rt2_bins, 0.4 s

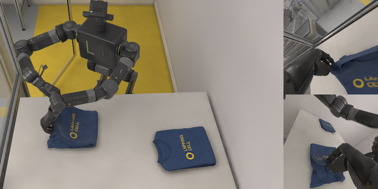R 441 -73 987, -9 22 -97, 4 98 21, 0, tips 14 35 124, 21 50 125, 6 49 126, -13 47 122, -28 49 109. L 634 19 986, -10 23 -97, -66 71 24, 0, tips 15 -48 122, 25 -57 125, 3 -54 124, -13 -51 122, -27 -53 109. Base. Camera 1373 773 2465, -62 -21 -76, -40 91 8

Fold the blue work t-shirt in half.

0 136 112 118 116 123 123 255 128 128 128 128 128 128 128 128 128 128 128 128 128 128 128 135 112 117 118 123 133 255 128 128 128 128 128 128 128 128 128 128 128 128 128 128 128 128 128 128
